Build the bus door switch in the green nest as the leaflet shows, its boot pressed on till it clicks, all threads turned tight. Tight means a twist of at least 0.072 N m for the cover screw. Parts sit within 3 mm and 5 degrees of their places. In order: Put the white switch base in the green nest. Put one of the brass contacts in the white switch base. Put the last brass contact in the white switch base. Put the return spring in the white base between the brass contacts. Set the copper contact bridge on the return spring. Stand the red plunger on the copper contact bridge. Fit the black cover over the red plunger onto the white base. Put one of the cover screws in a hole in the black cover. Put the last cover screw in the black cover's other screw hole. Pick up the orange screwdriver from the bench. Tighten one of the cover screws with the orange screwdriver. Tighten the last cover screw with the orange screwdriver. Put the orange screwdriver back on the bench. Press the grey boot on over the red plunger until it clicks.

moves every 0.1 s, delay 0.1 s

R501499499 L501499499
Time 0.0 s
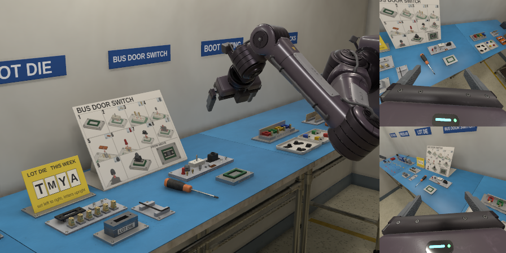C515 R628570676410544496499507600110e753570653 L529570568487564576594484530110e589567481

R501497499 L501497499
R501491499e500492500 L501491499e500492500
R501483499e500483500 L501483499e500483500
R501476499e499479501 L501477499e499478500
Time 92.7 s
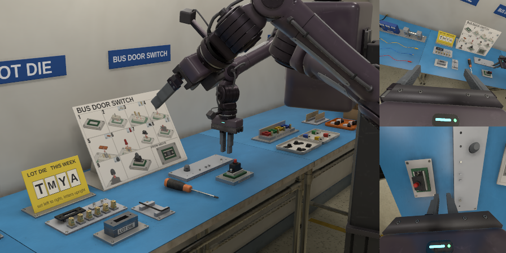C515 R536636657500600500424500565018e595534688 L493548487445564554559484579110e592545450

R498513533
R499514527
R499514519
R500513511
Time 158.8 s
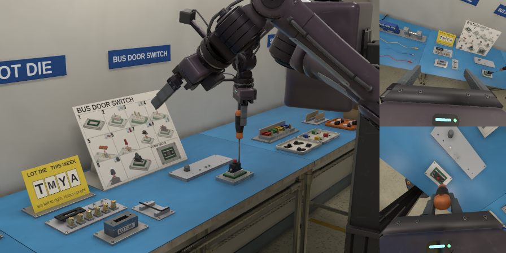C515 R548604640500600500466500594031e595501685 L493548486445564554559484579110e592545450

R500500501501443500500e499504501
R500500500501442500500
R498500501500446499500
R498503500500467499500
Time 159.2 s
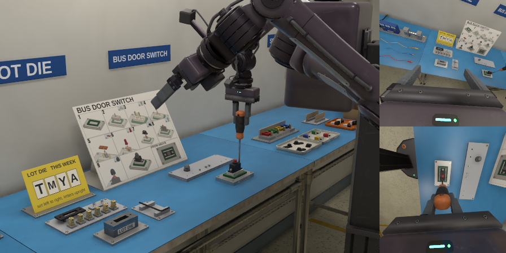C515 R547604641500600501407499535031e595501685 L493548486445564554559484579110e592545450

R501506500500492500500
R504505501500521501500
R504503501500544501500
R504503500500553501500e501506502
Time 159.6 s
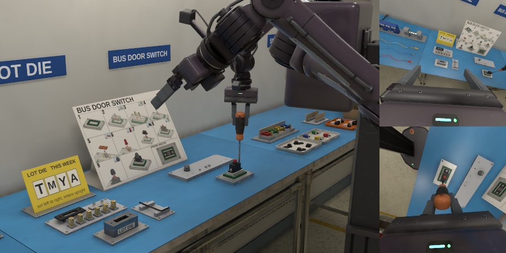C515 R547605640500600501408500539031e595503686 L493548486445564554559484579110e592545450

R504503500500555501500e500505501
R502503500500556500500e500506502
R502503500500556500500
R503503498501556501500
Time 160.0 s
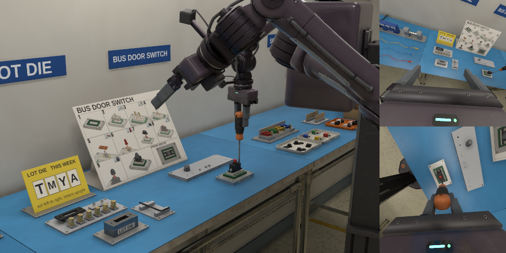C515 R547605640501600500466500594031e595505686 L493548486445564554559484579110e592545450

R502503498501556501500e497507501
R502503500500556501500
R501503500500557501500e498504500
R501503498501557501500e495501499
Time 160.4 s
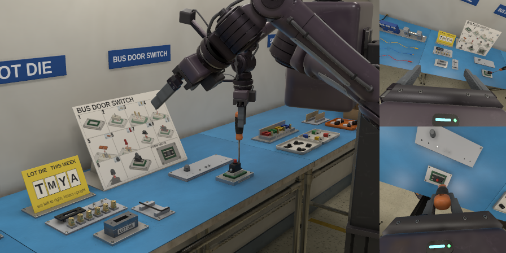C515 R548605639500600500546500589031e595507687 L493548486445564554559484579110e592544450

R501503499501556501500
R501503500500556501500e498504499
R499503501500552500500
R500503501500533500500
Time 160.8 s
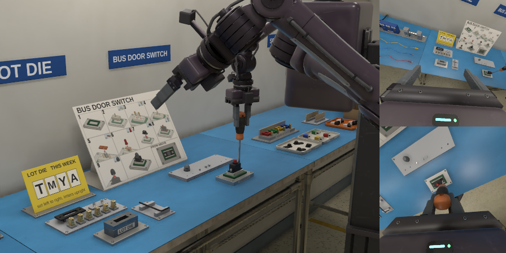C515 R547605638500600500597500526031e594508687 L492548486445564554559484579110e592545450

hold
hold
hold
R501503500501516500500
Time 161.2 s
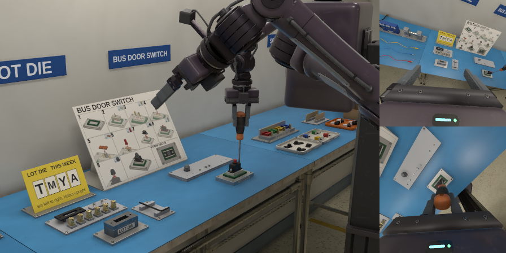C515 R547605638500600500600500507031e594509687 L493548486445564554559484579110e592545450

R500503500501530500500
R500503502500535500500
R502503502500533501500e500503500
R502503502500521501500
